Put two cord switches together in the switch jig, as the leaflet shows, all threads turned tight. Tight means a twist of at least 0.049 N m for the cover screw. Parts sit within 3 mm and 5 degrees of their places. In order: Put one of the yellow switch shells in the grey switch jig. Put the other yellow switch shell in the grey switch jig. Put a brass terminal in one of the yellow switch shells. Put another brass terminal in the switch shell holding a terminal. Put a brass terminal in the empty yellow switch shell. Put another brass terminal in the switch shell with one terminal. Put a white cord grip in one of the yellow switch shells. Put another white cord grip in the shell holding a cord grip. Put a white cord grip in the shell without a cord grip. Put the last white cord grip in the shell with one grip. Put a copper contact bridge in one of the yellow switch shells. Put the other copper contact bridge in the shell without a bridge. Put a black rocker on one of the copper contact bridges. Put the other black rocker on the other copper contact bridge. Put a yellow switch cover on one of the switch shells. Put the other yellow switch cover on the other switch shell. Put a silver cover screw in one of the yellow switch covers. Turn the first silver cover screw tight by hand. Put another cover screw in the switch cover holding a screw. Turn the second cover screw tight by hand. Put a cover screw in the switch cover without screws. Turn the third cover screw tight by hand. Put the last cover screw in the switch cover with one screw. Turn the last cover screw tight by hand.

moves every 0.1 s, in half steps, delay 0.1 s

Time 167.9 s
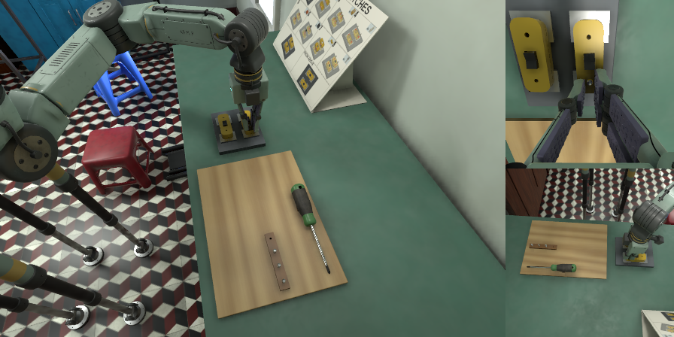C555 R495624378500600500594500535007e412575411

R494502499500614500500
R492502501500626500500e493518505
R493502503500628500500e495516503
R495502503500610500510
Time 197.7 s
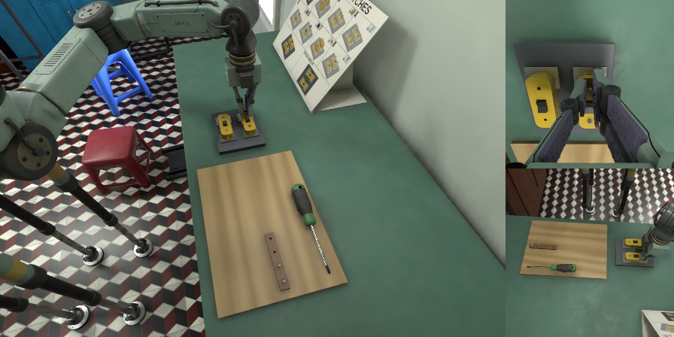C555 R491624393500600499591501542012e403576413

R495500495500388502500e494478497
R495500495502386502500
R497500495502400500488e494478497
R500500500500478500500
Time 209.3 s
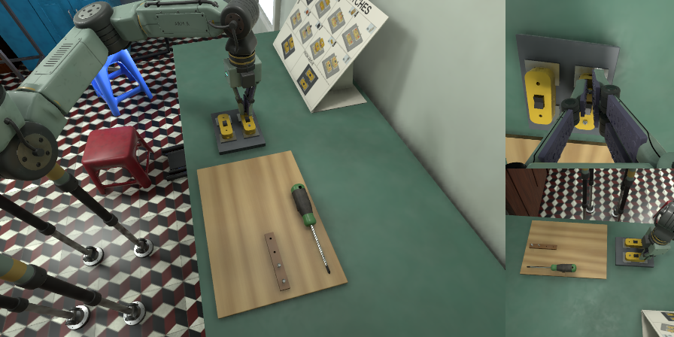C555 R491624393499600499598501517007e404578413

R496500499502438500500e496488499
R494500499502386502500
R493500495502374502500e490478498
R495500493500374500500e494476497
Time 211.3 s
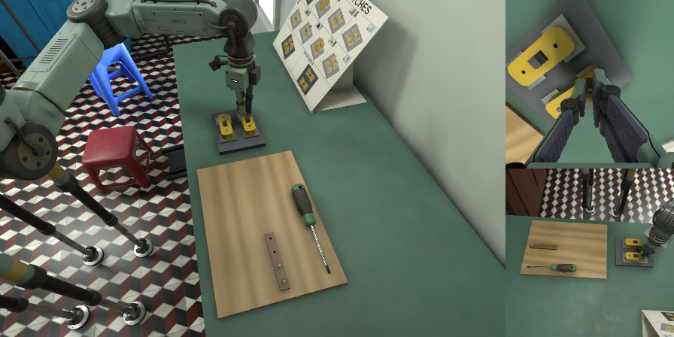C555 R490624392499600499552501585006e403574413

R505500505498626498500e508518501
R506500503498628498500
R506498501500610498510e510512500
R502500500500530500506
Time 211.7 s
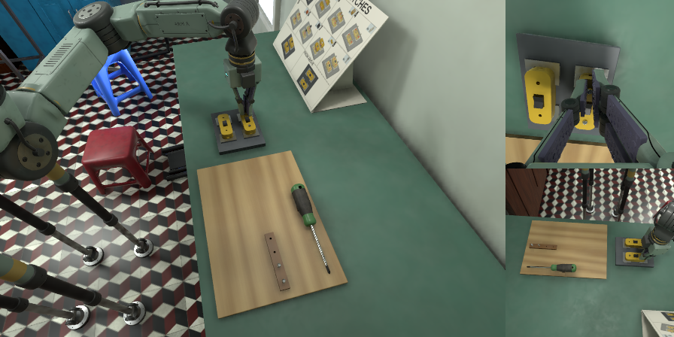C555 R491624393499600499598501518006e404578413

R496500499500438500500e496488499
R492500499500386502500
R492500497502374502500e490478498
R497500493502372502500e494476497
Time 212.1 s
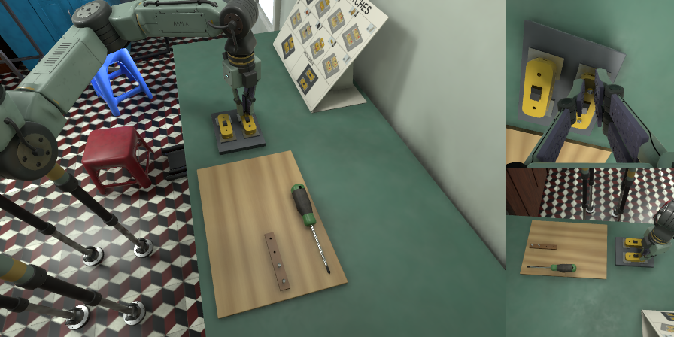C555 R490624393499600499571501571012e403575413

R497500493500390500488
R500500498500468500500
R501500504500556500500e504508501
R503500505498604500500
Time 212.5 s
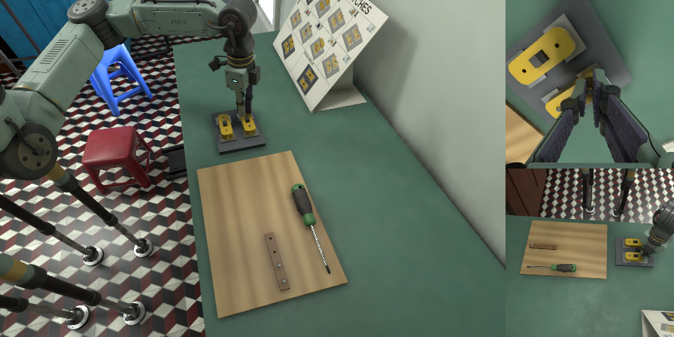C555 R490624392499600499549501587006e403574413

R503500505498616500500e506514501
R506500503498616498500
R506500503500606498500e504512501
R504500501500570498500
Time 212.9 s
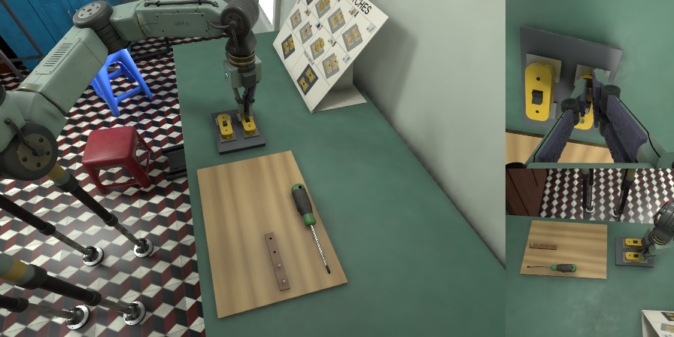C555 R491624393499600499596501526006e404577413

R502500500500530500500
hold
hold
R496500499500454500510
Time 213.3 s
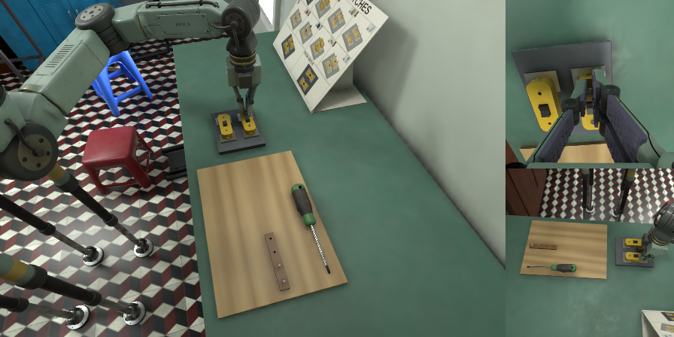C555 R491624393499600499599501513006e404578413

R494500497500410500506e490486500
R494500497500386502500
R494500497502386502500e492480499
R497502495502384502500
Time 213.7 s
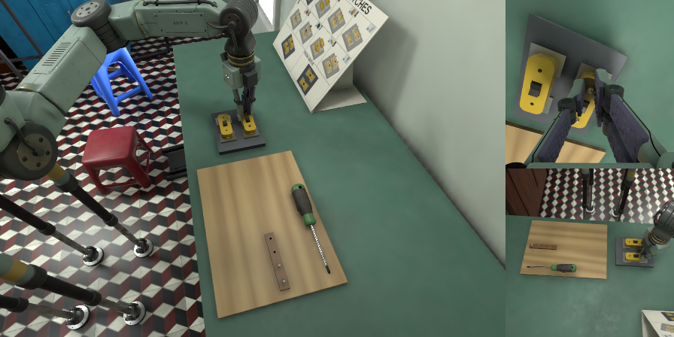C555 R490624393499600499568501573012e403575413

R497500495502400500488e496482497
R500500500500480500500
R501500504498566500500e500512502
R503500505498614500500e504518503
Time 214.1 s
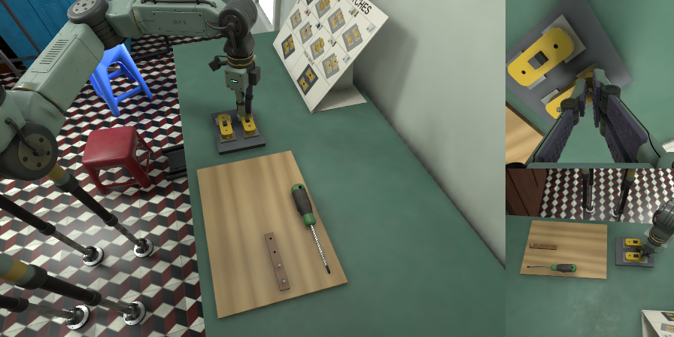C555 R490624392499600499552501585006e403574413

R505500505498626498500
R508500503498628498500e506514501
R506500501500612500510
R502500500502528500505
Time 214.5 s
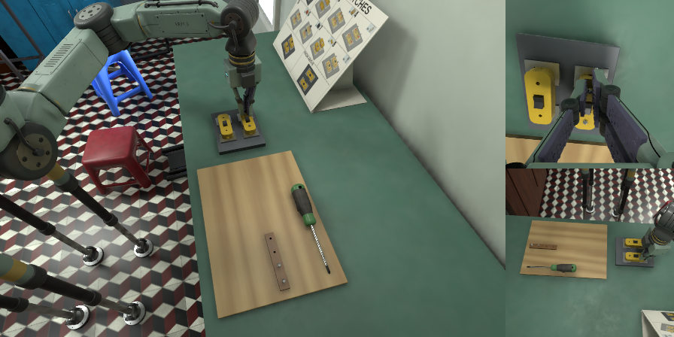C555 R491624393499600499598501518006e404577413

R496500497500438500500e498494500
R494500499500384500500
R492500497500374502500e492480499
R495500495500374502500e494476497
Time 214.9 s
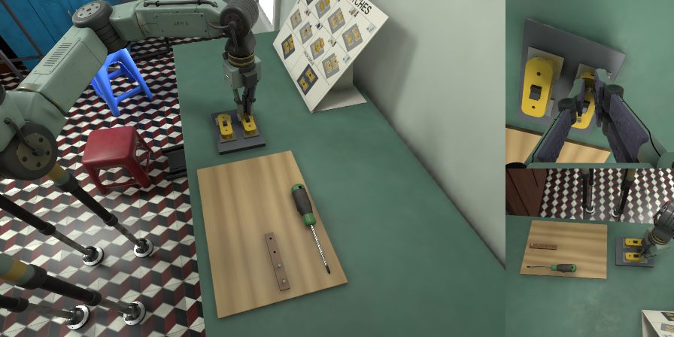C555 R490624393499600499572501570011e403576413

R497500495502388502489
R500500498500472500500
R502500502500562498500e502514502
R503500505498614498500e502516502
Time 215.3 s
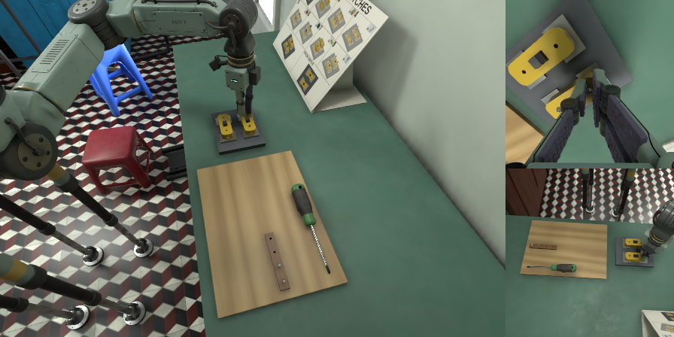C555 R490624392499600499552501585006e403574413

R505500505500626500500
R508500503500628500500e512518500
R506500501498612498510e506514501
R500500500498528498506
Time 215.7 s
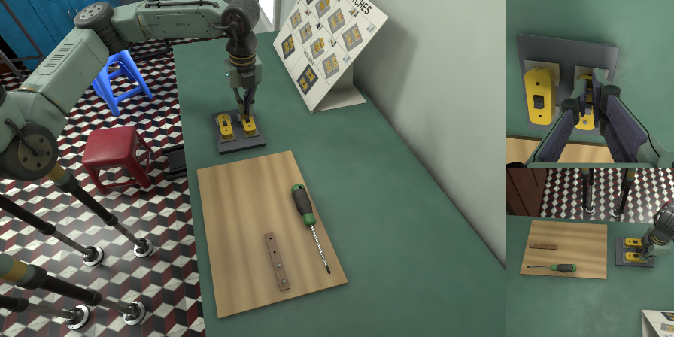C555 R491624393499600499598501518007e404578413

R496500499500438500500e492492501
R494500497502386502500
R495500495502374502500e492482499
R495500495500374502500e490478498
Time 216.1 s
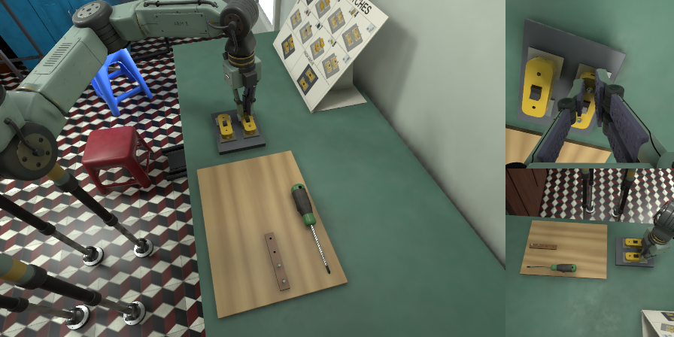C555 R490624393499600499572501570012e403576413

R497500495500388500488
R500502500500470500500
R502500502500564500500e506512501
R503500505498616500500e508518501
